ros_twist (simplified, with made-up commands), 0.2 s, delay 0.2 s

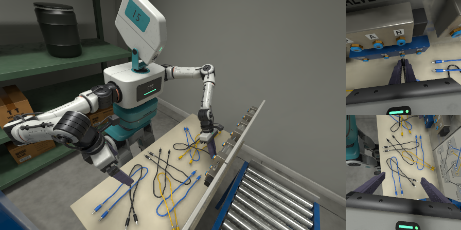R 373 -400 250, 12 38 -91, 96 -30 0, 128. L 599 66 66, 49 -2 -87, -3 -100 0, 13. Base. Camera 672 -615 764, -40 70 -59, 81 58 14

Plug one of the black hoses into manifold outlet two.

right_twist: {linear: {x: 0.000, y: 0.000, z: 0.000}, angular: {x: 0.00, y: 0.00, z: 0.00}}
right_gripper: {position: 0.128}
left_twist: {linear: {x: 0.015, y: -0.002, z: 0.002}, angular: {x: 0.00, y: 0.00, z: 0.00}}
left_gripper: {position: 0.000}
cmd_vel: {linear: {x: 0.000, y: 0.000}, angular: {z: 0.00}}
